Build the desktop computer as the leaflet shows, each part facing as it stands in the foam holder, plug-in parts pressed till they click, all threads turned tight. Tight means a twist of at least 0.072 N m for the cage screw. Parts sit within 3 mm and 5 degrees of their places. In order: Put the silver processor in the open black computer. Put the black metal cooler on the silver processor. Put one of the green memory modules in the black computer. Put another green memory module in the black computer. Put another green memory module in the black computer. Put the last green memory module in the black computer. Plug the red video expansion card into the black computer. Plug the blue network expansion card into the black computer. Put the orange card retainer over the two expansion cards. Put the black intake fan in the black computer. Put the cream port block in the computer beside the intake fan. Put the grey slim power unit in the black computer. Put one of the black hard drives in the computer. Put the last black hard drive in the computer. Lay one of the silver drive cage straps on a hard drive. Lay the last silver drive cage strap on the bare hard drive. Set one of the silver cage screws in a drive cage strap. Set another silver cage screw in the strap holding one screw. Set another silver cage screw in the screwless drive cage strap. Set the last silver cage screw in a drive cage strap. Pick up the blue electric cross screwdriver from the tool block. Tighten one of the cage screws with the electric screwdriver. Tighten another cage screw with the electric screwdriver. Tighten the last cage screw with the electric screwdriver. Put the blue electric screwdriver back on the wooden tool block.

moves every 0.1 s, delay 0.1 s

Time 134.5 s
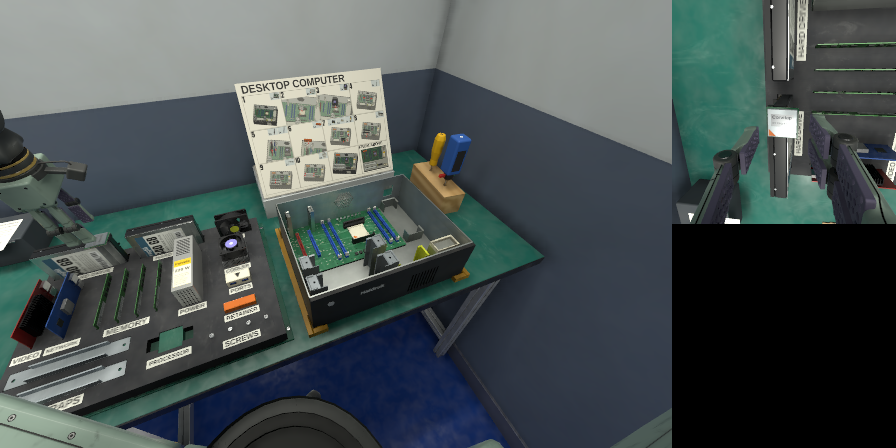C544 R365596350498599510536510407050e405552261

R499510503492499498500e507500523
R499511502
R499508501
R499503501500500500500
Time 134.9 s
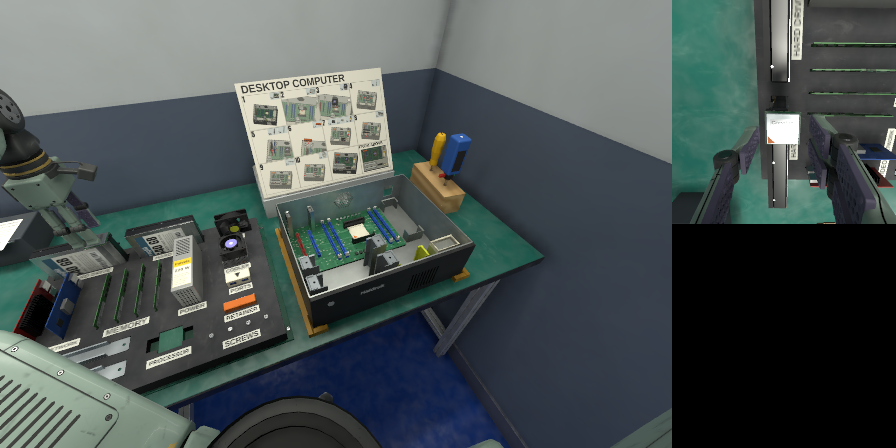C544 R365600351500600500536500407050e407553272

hold
R500500500
hold
R500501500
R500503500
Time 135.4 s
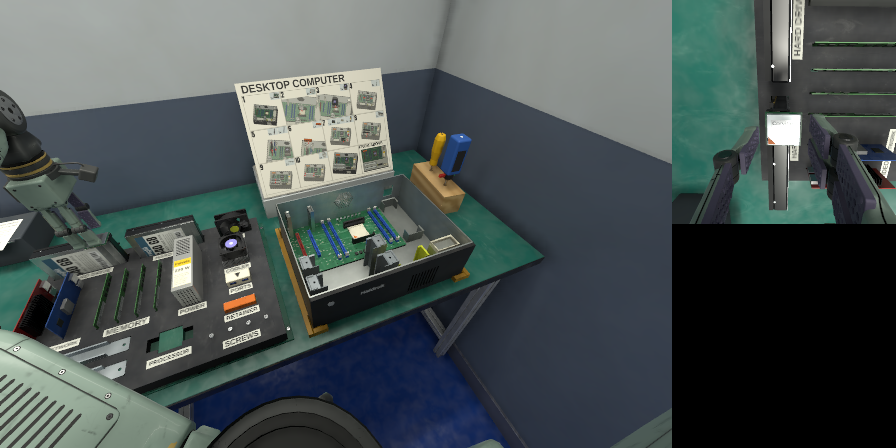C544 R365600351500600500536500407050e407553273

R500506500500501500500
R500508500
R500507500
R500505500
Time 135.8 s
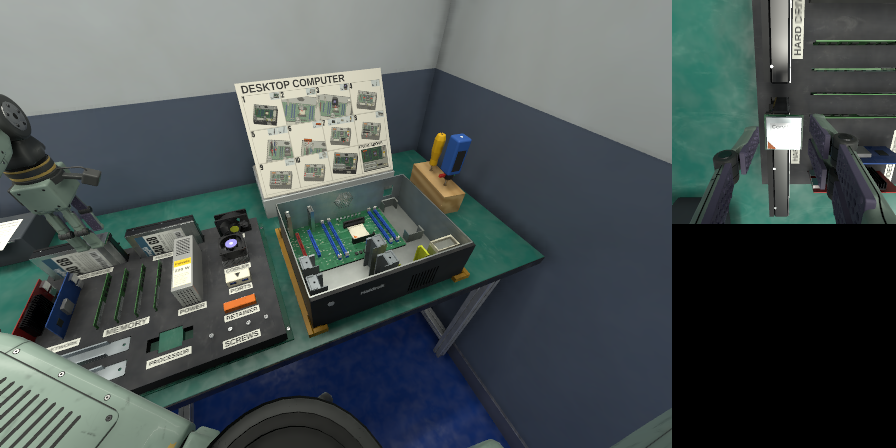C544 R365603351500600500536500407050e407554272

R500503500
hold
hold
R500500500500501501476
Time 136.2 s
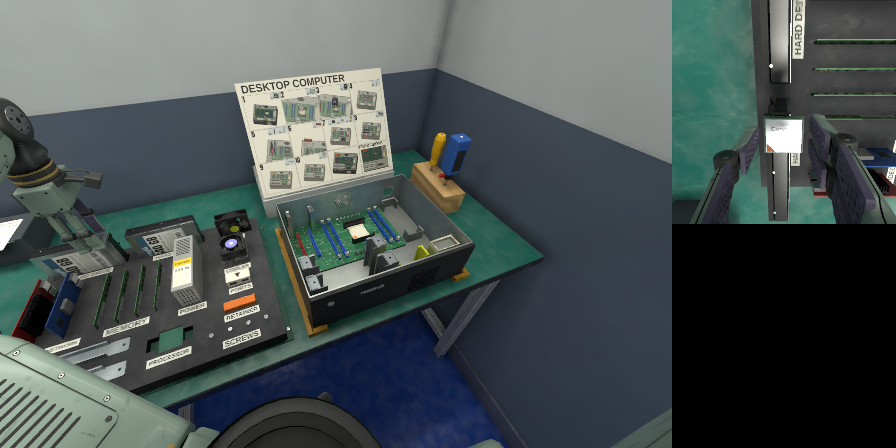C544 R365604351500600500536500407050e406555272

hold
R500499500500500500500
hold
hold
